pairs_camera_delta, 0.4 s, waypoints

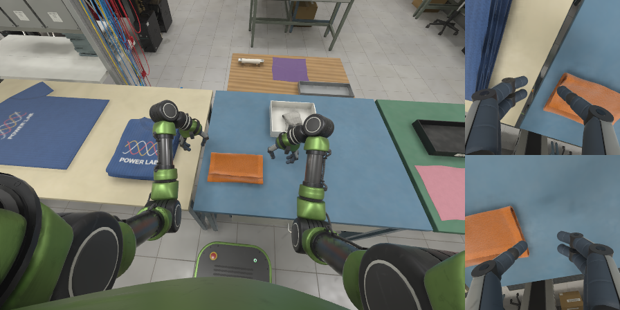R 210 12 794, 0 52 85, 98 18 -11, 47, tips 0 -33 145, 12 31 146, -12 31 147. L -167 -44 831, 0 52 85, 97 -21 13, 46, tips 0 32 145, 12 -31 147, -12 -32 146. Base. Camera 1601, 0 -52 -85

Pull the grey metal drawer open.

R: position x=-1 y=-2 z=+2 rotation rx=-0.2 ry=+0.0 rz=+0.0 grip=-1 thumb thumb_x=+0 thumb_y=+0 thumb_z=+0 index index_x=+0 index_y=+0 index_z=+0 middle middle_x=+0 middle_y=+0 middle_z=+0 | L: position x=-1 y=-2 z=+3 rotation rx=-0.2 ry=+0.0 rz=+0.0 grip=-1 thumb thumb_x=+0 thumb_y=+0 thumb_z=+0 index index_x=+0 index_y=+0 index_z=+0 middle middle_x=+0 middle_y=+0 middle_z=+0 | base forward=-34 left=-34 turn_left=+0.0
